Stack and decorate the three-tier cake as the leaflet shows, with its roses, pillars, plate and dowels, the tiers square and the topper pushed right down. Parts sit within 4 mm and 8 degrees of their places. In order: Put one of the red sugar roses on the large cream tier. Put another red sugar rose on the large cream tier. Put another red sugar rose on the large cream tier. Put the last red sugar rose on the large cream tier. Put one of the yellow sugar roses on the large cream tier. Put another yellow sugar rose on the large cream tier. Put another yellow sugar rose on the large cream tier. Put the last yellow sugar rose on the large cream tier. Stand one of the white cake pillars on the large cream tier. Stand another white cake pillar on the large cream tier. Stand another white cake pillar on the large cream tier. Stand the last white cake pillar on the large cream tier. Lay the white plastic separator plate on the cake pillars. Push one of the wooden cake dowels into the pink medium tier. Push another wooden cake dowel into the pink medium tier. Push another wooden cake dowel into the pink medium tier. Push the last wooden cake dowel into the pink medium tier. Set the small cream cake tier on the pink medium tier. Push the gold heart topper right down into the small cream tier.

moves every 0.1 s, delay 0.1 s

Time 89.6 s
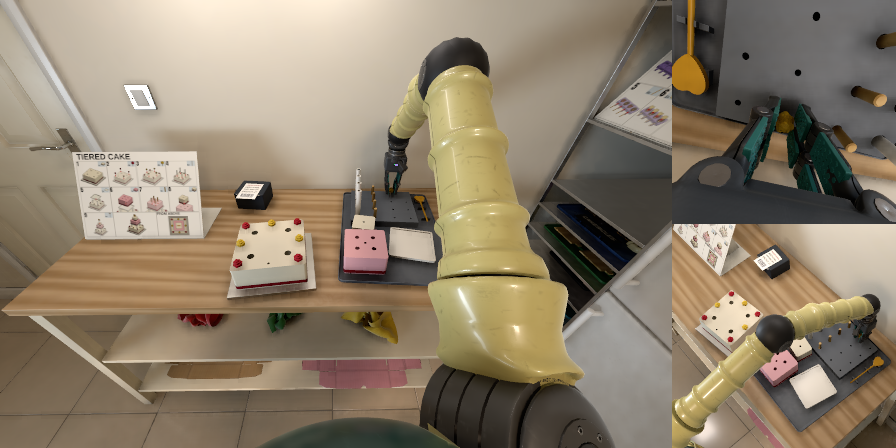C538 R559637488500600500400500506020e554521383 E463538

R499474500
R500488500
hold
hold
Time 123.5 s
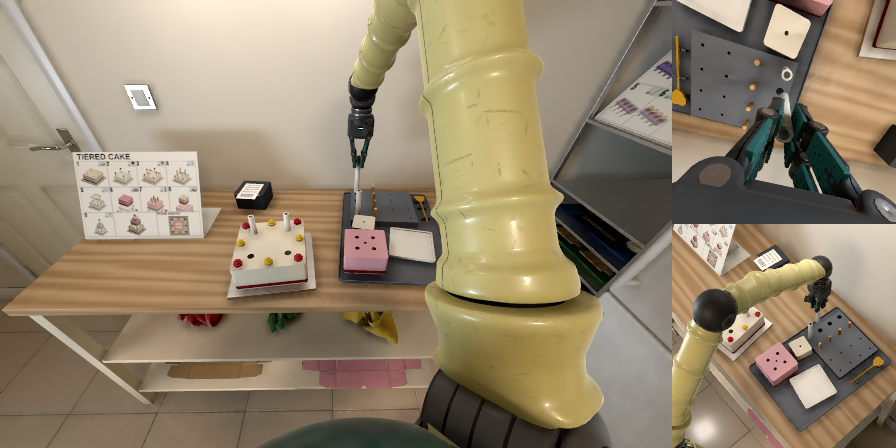C538 R520593458500600500400500506012e533481351 E463538

R473472462
R470481458
R468488455
R467494454
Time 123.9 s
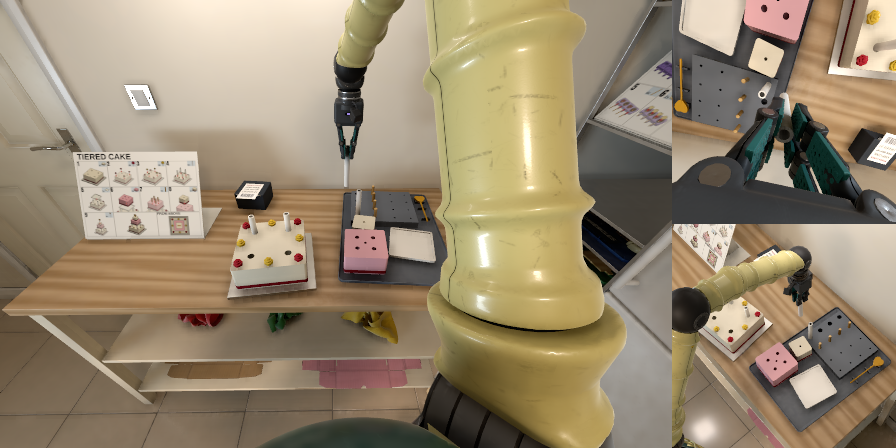C538 R509580443500600501400500506012e527470335 E463538

R467499454
R467503455
R468506455
R468508455
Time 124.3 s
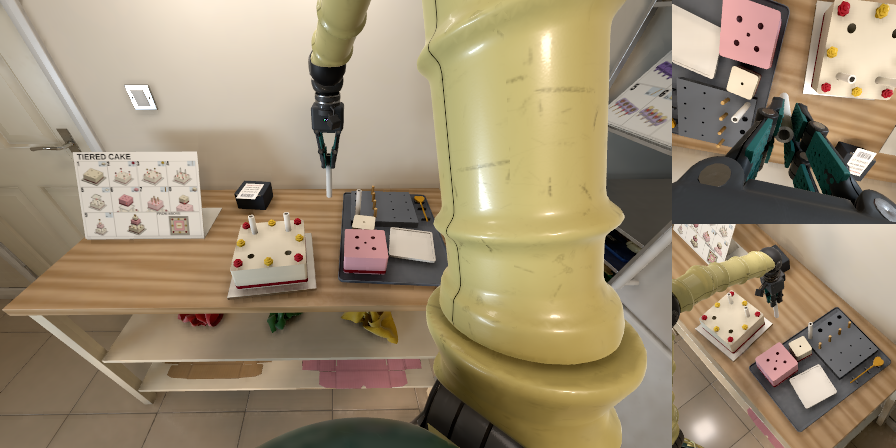C538 R495579423501600500400501506012e520463320 E463538

R468511455
R469513456
R469516457
R470519458
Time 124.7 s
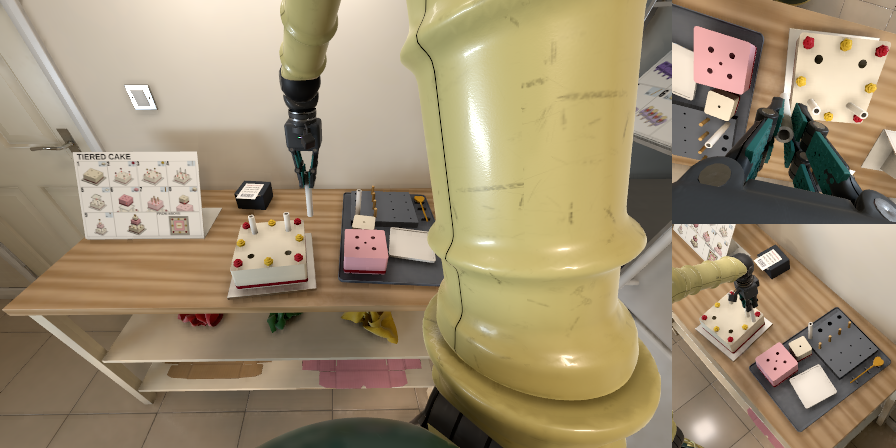C538 R481584403501600500400501506012e512460307 E463538

R473521462
R477522468
R486521479
R494517491
